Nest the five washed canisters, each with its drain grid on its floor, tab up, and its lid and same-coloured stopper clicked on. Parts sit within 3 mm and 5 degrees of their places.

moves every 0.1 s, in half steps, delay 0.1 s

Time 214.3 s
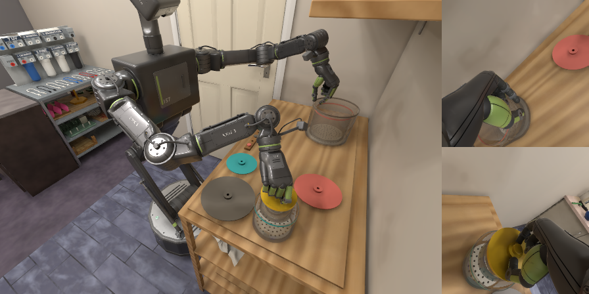C538 R534619340501600496516496401015t516526606i517567608m507545562r490543556l478542551e455590359 L595594441487599511424483563003t515467624i516440626m507457574r490460566l479461560e549567515

R496546501
R497536500
R497530500
R497526500
R497514500
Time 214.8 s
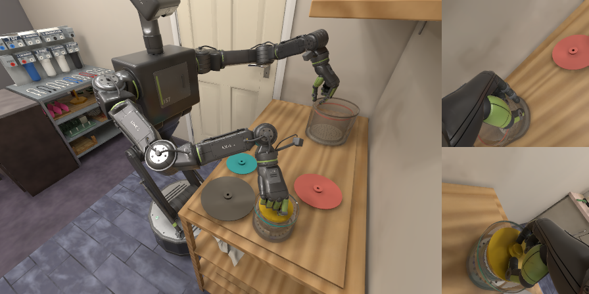C538 R534632340500600496516496401014t516526606i517567608m507545562r490543556l478542551e453596360 L595594441487599511424483563003t515467624i516440626m507457574r490460566l479461560e549567515

hold
hold
hold
hold
hold
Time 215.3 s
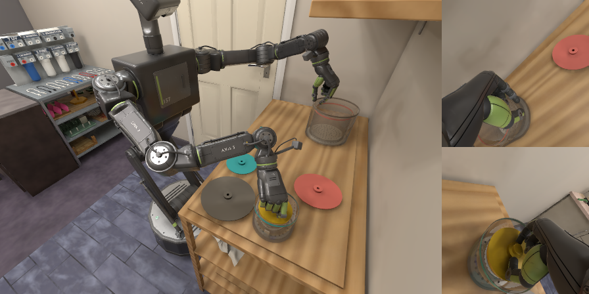C538 R534634340500600496516496401014t516526606i517567608m507545562r490543556l478542551e453597361 L595594441487599511424483563003t515467624i516440626m507457574r490460566l479461560e549567515

R496496499
hold
R494496500
hold
hold
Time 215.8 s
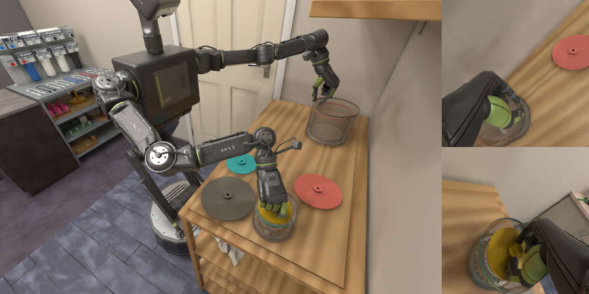C538 R533634340501600496516496401014t516526606i517567608m507545562r490543556l478542551e453597360 L595594441487599511424483563003t515467624i516440626m507457574r490460566l479461560e549567515

hold
hold
hold
hold
R500498500
hold
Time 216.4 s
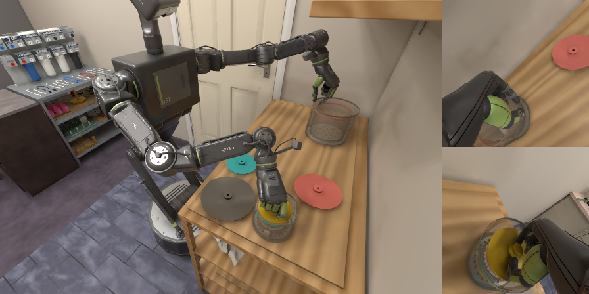C538 R533634340500600496516496401014t516526606i517567608m507545562r490543556l478542551e453597360 L595594441487599511424483563003t515467624i516440626m507457574r490460566l479461560e549567515

R501500501
hold
R499502501
R497506500
R497508500
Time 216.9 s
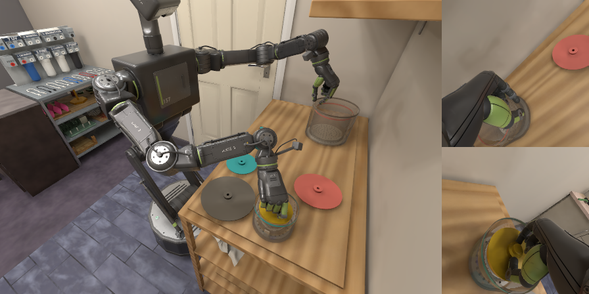C538 R534635340500600496516496401014t516526606i517567608m507545562r490543556l478542551e453597361 L595594441487599511424483563003t515467624i516440626m507457574r490460566l479461560e549567515

R496506499
R496510499e501496499
R497496500e503498503
hold
hold
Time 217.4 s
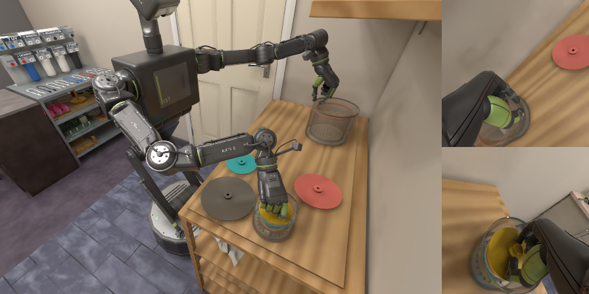C538 R534636340501600496516496401014t516526606i517567608m507545562r490543556l478542551e453597361 L595594441487599511424483563003t515467624i516440626m507457574r490460566l479461560e549567515

hold
hold
hold
R496494499
R496490499
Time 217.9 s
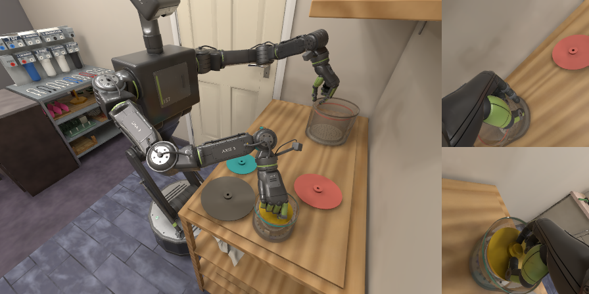C538 R534636340500600496516496401014t516526606i517567608m507545562r490543556l478542551e453598361 L595594441487599511424483563003t515467624i516440626m507457574r490460566l479461560e549567515

R496490499
R494494500
R494498500
hold
R497498500
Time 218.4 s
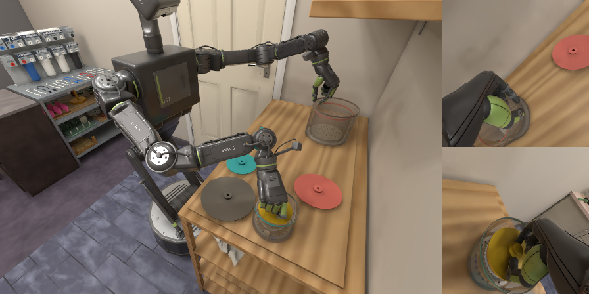C538 R534635340500600496516496401014t516526606i517567608m507545562r490543556l478542551e453598361 L595594441487599511424483563003t515467624i516440626m507457574r490460566l479461560e549567515

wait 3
R497498500
R497502500
R497506500
R497506500
R497496500
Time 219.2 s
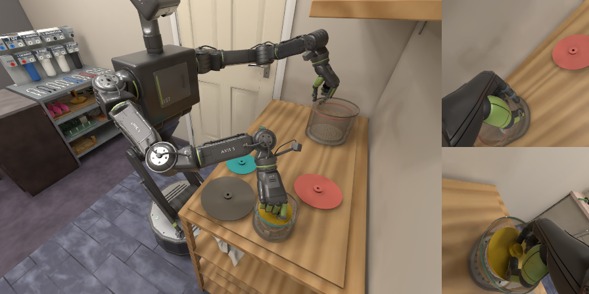C538 R534636340501600496516496401014t516526606i517567608m507545562r490543556l478542551e453598361 L595594441487599511424483563003t515467624i516440626m507457574r490460566l479461560e549567515

hold
hold
hold
hold
hold
R497498500t502510496i502489496
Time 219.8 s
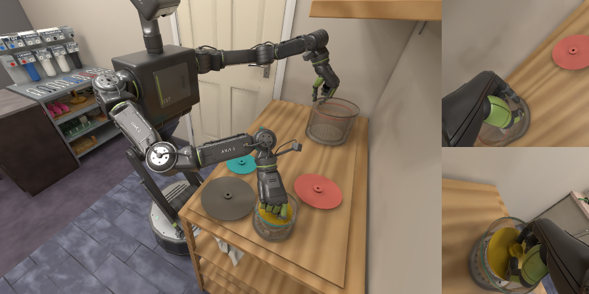C538 R534636340500600496516496401014t516526606i517567608m507545562r490543556l478542551e453598361 L595594441487598511424483563003t515467624i516440626m507457574r490460566l479461560e549567515

Rt501504498i501495498
R496498501t500499500i500501500
Rt499497500i499503500
Rt499496501i499504500
Rt499497500
Rt500499500
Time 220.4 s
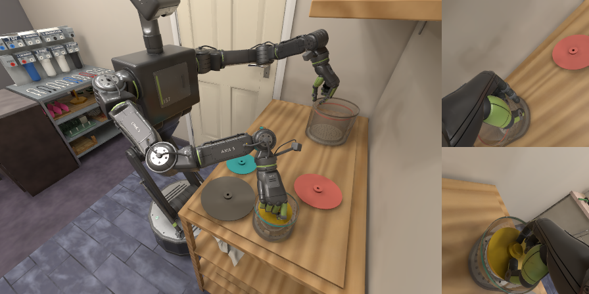C538 R534636340501600496516496401019t515524606i517570608m507545562r490543556l478542551e453598361 L595594441487599511424483563003t515467624i516440626m507457574r490460566l479461560e549567515

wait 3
R497496500
R497494500
Rm500500501r500499501l500500501
Rt501500500m500499505r500498504l500500503
Rm500499506r500499503l500499503
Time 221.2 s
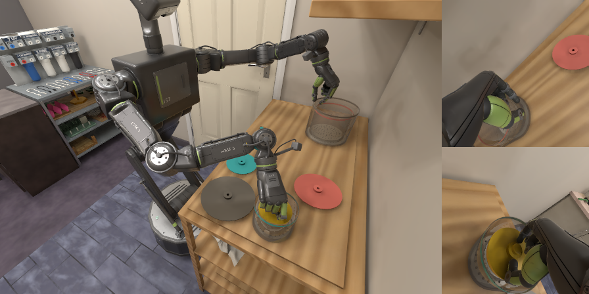C538 R534635340500600496516496401020t515523606i517572608m507545563r490542556l478542552e453598361 L595594441487599511424483563003t515467624i516440626m507457574r490460566l479461560e549567515

Ri500500499m500500506r500499506l501498505
Rm500500506l500499503 Lt500503501i499495501
Rm500500505l500500503 Lt499515502i498482502
Rr500500502l500500502 Lt500531502i499467501
Rm499500502r500500502 Lt500539498i500463497
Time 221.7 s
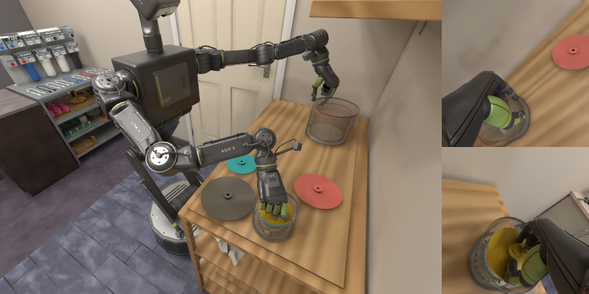C538 R534635340500600496516496401020t516523606i517572607m507544573r490541563l478540557e453598361 L595594441487599511424483563018t514475626i514428628m507457574r490460566l479461560e549567515

Rr500500502 Lt501531496i501473495
Rm500500501l501500501
Rr500499501
hold
Rl500499501 Lt500501500
hold
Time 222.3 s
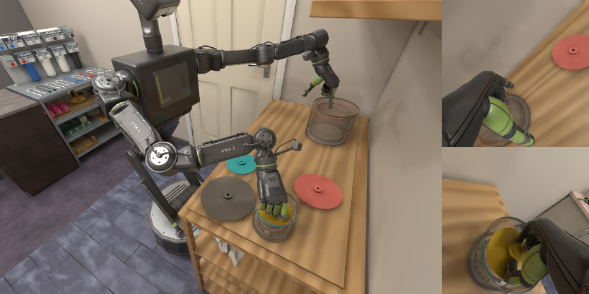C538 R534635340500600496516496401020t516523606i517572607m506544574r490540566l479539559e453598361 L595594441487599511424483563070t515513623i515399625m507457574r490460566l479461560e549567515

hold
hold
Li500496499
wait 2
R497476500 L480514511499514499500t500491501i500505501
R497450500 L465534524499528499500t500484501i500511502
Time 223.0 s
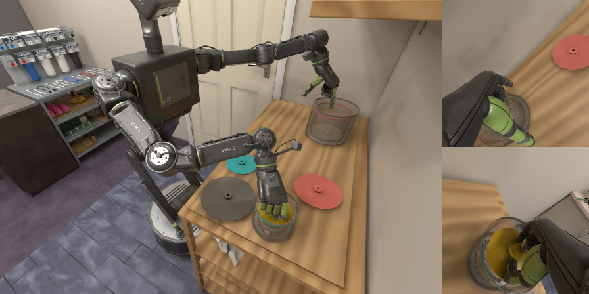C538 R534635340500600496516496401020t516523606i517572607m506544574r490540566l479539560e453598361 L595594441487599511425483564071t515512623i515395624m507457574r490460566l479461560e549567515

R497424500 L453548535497544497500t500484498i500514500
R497412500 L448552535496558496500t500488493i500512495
R497406500 L448550535496564496500t500488485i500511489
R497406497 L452546531496564499500t501490485i501512483
R497406497e516444496 L456544530496564499500t501488490i501510488
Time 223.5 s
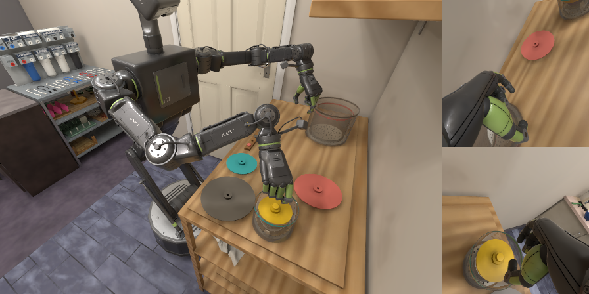C538 R534614340501600496516496401020t516523606i517572607m506544574r490540566l479539560e455590359 L583607450495599512462487592036t516488613i515417617m507457574r490460566l479461560e544572531

R497408497e513434493 L457542528494564500500t501488495i501510493
R496422499e510436493 L460540528494564500500t500493499i501509499
R496440499e506446494 L460540528494562500500i501505500
R497466500e504466499 L460540528494564500500t500501500i500504500
L462538527496564501500i500502500
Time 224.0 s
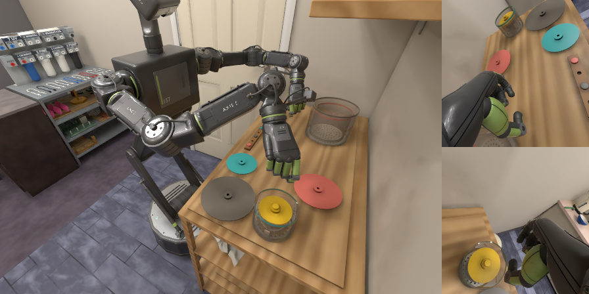C538 R534594340501600497516496401020t516523606i517572607m506544574r490540566l479539560e458575357 L573619458501600507519492598018t516476607i517431608m507457574r490460566l479461560e539574539

R497498500 L465538527496564501500t501498500
L462540527496564501500t500498499i500503499
L460540528496564504500t501491497i502509496m500500498r500500498l500499498
L460540528496564504500t500497499i500503499m499500500r500500499l501500500
L459542530497564503500t500500501i499497501m500500501r500500501l500500501
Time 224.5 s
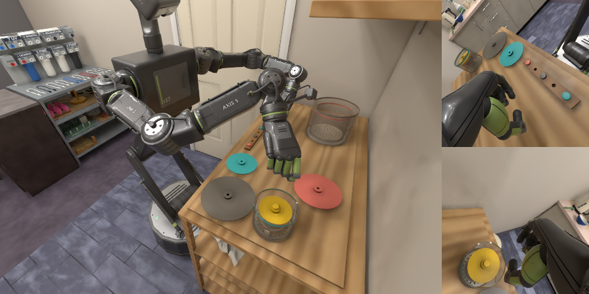C538 R534594340501600497516497401020t516523606i517572607m506544574r490540566l479539560e458573357 L563630465501600502571498571009t517472605i518438606m507457573r490460565l479461559e538578539

L457546531499564504500r500500501e507514484
L452552534499564504500e506514486
L450552535499562504500e501514493
L455550534500550503500
L462540527500536503500
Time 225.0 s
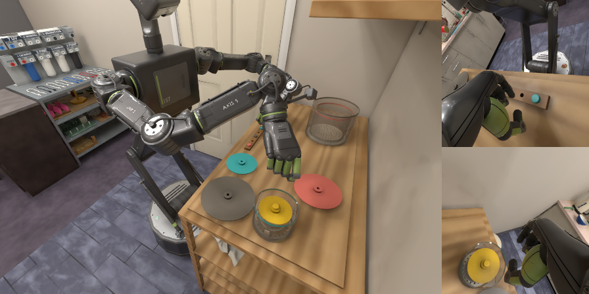C538 R534594340501600497516497401020t516523606i517572607m506544574r490540566l479539560e458573357 L552644474498600499598502520014t517473607i517433607m507457574r490460566l478461560e539581537

L476522515500520503500
hold
L497498500
hold
hold
L500500503
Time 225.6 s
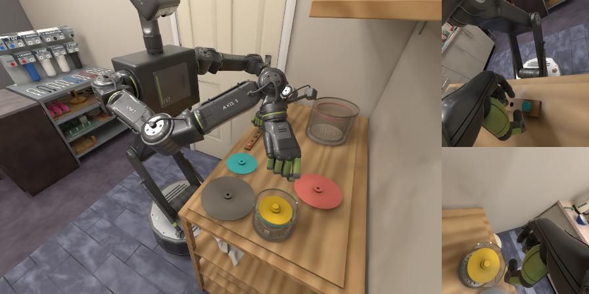C538 R534594340501600497516497401020t516523606i517572607m506544574r490540566l479539560e458573357 L548648477496600500600504508014t517474607i517433607m507457574r490460566l478461560e538583537

L501504507
L500506508
L500504508
L500504508
L500504508
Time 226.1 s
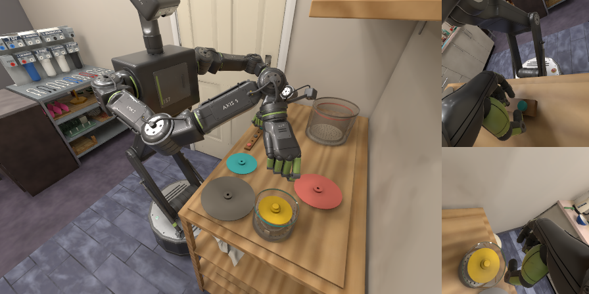C538 R534594340501600497516497401020t516523606i517572607m506544574r490540566l479539560e458573357 L548650479496600500600504508014t517474607i517433607m507457574r490460566l478461560e538583538

L499506507
L499508504
L499508501
L499508499
L496510499
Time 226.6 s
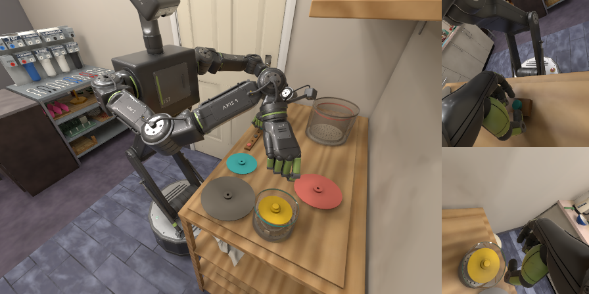C538 R534594340501600497516497401020t516523606i517572607m506544574r490540566l479539560e458573357 L549653480496600500600504508014t517474607i517433607m507457574r490460566l478461560e538583538

L496510499
L497508500
L497496500
L497496500
hold
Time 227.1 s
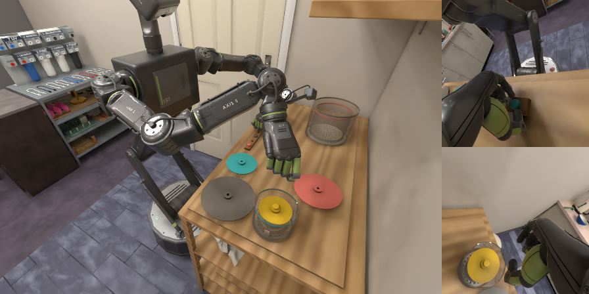C538 R534594340501600497516497401020t516523606i517572607m506544574r490540566l479539560e458573357 L549654480496600500600504508014t517473606i517433607m507457574r490460566l478461560e538584538

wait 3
Lt500495500i500504500
hold
Li500505500
Li500505500
Li500505500
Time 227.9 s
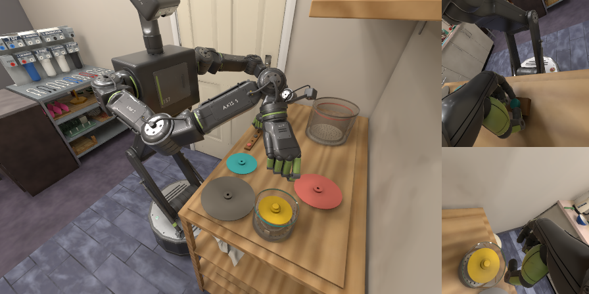C538 R534594340501600497516497401020t516523606i517572607m506544574r490540566l479539560e458573357 L549654480496600500600504508007t517469606i518437608m507457574r490460566l478461560e538584538

Lt500502499i500501499
Lt501498498i501503498m500500498r500500498l501500498
Lt501494497i501505497m500500497r500500497l501500497
Lt501493497i501506497m500500497r500500497
Lt500494498i501507497m500500497r500500497l501500497
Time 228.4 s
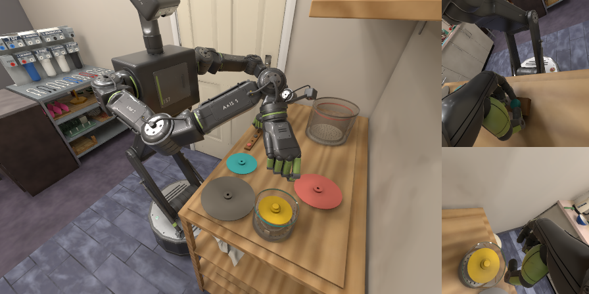C538 R534594340501600497516497401020t516523606i517572607m506544574r490540566l479539560e458573357 L549654480496600500600504508006t518469606i518439608m507457572r490460564l479461558e538584538

Lt500497499i501505498m500500497r500500497
Lm500500497r500500497l500500498
Lm500500497r500500497l500500498
Lm500500497r500499498
L497490500l500499498
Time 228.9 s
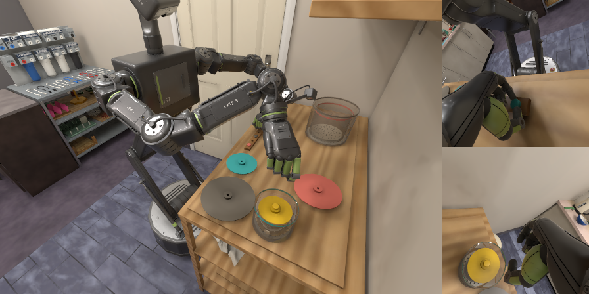C538 R534594340501600497516497401020t516523606i517572607m506544574r490540566l479539560e458573357 L549654480496600500600504508006t518469606i518438608m507457567r490460560l479461554e538584538

L497480497
L493468487m500499499r499499499
L485460476501498499500
L473464450
L461472423500498500500
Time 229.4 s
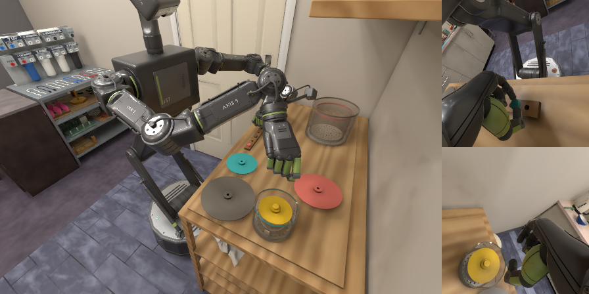C538 R534594340501600497516497401020t516523606i517572607m506544574r490540566l479539560e458573357 L547647477497600500600503509006t518469606i518439608m507456565r490459558l479460553e538583538

L454478408
L452484406500496500500
L454488408
L452490406499496499500e520518432
L452490406499496499500
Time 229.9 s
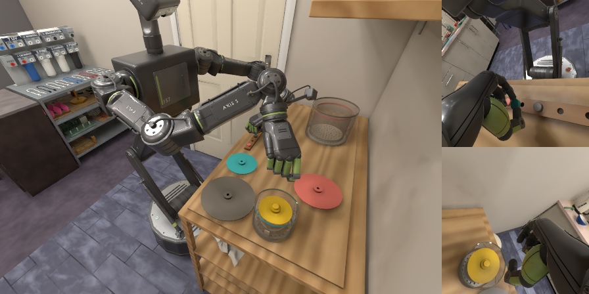C538 R534594340501600497516497401020t516523606i517572607m506544574r490540566l479539560e458573357 L535643453497600500599503511006t518469606i518439608m507456565r490459558l479460553e543589525

L452490406r500499499l500499500
L451492408499496501500
L452494406
L454498408499496499500
L454502411e497512415
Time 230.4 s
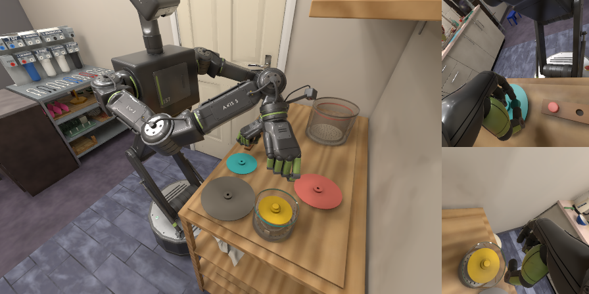C538 R534594340501600497516497401020t516523606i517572607m506544574r490540566l479539560e458573357 L522642428497600500599503514006t518469606i518439608m507456565r490458558l478459553e546594504

L462514428m500500499e495510429
L473524450t500496498i501506498l500500499
L486518474499498501500i501505498m500499498r500499499
Lt500497498
L499500501m499500500
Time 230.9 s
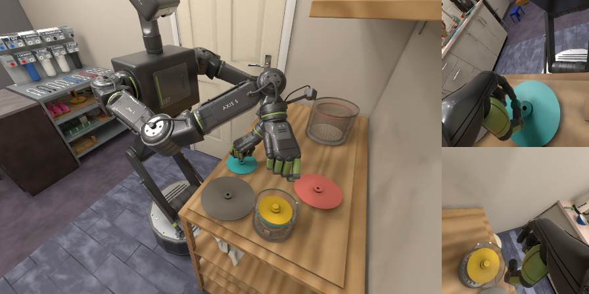C538 R534594340501600497516497401020t516523606i517572607m506544574r490540566l479539560e458573357 L515646413497600500599503516007t518469606i518439608m507455564r490457557l478459552e544598488

Lm500501501
Lr500501501
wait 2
L500502503
L501506504
L501506504
